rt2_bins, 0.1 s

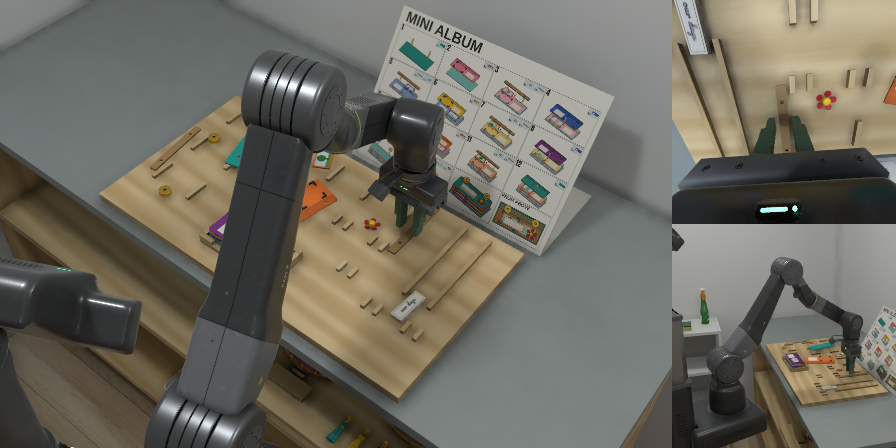R 608 -108 48, 0 0 -100, 33 94 0, 23. Camera -380 -340 1145, 63 24 -74, 35 -94 0

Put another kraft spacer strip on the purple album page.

0 128 128 125 128 128 128 201
